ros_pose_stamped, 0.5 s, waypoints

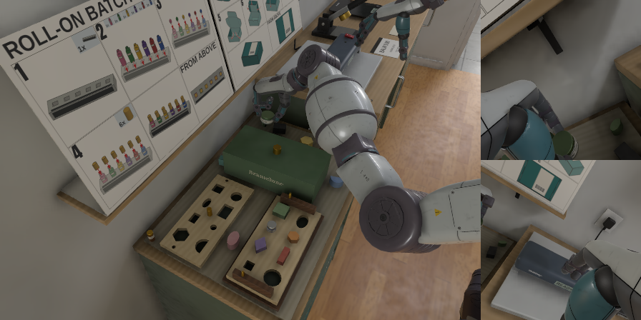R 631 -346 283, 4 0 -100, 100 -2 4, 119, tips 21 -14 152, 30 130 154, 6 130 155. L 829 -22 136, 10 2 -99, -96 -27 -11, 22, tips 21 -27 153, 23 -83 154, 9 -55 79. Camera 357 695 783, 45 -55 -70, -79 -62 -2
right_pose: {position: {x: 0.6313, y: -0.3457, z: 0.2832}, orientation: {x: 0.712, y: 0.702, z: 0.014, w: 0.011}}
right_gripper: {position: 0.1190}
right_thumb: {thumb_x: 0.0213, thumb_y: -0.0136, thumb_z: 0.1519}
right_index: {index_x: 0.0299, index_y: 0.1296, index_z: 0.1536}
right_middle: {middle_x: 0.0058, middle_y: 0.1303, middle_z: 0.1545}
left_pose: {position: {x: 0.8295, y: -0.0216, z: 0.1357}, orientation: {x: -0.796, y: 0.603, z: -0.034, w: 0.042}}
left_gripper: {position: 0.0215}
left_thumb: {thumb_x: 0.0212, thumb_y: -0.0274, thumb_z: 0.1530}
left_index: {index_x: 0.0227, index_y: -0.0834, index_z: 0.1544}
left_middle: {middle_x: 0.0090, middle_y: -0.0552, middle_z: 0.0793}

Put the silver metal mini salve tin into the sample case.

right_pose: {position: {x: 0.6314, y: -0.3458, z: 0.2834}, orientation: {x: 0.712, y: 0.702, z: 0.013, w: 0.012}}
right_thumb: {thumb_x: 0.0212, thumb_y: -0.0135, thumb_z: 0.1519}
right_index: {index_x: 0.0300, index_y: 0.1295, index_z: 0.1536}
right_middle: {middle_x: 0.0057, middle_y: 0.1302, middle_z: 0.1545}
left_pose: {position: {x: 0.7306, y: 0.0346, z: 0.1745}, orientation: {x: -0.776, y: 0.625, z: -0.050, w: 0.065}}
left_gripper: {position: 0.0063}
left_thumb: {thumb_x: 0.0222, thumb_y: -0.0360, thumb_z: 0.1513}
left_index: {index_x: 0.0236, index_y: -0.0755, index_z: 0.1525}
left_middle: {middle_x: 0.0090, middle_y: -0.0547, middle_z: 0.0794}
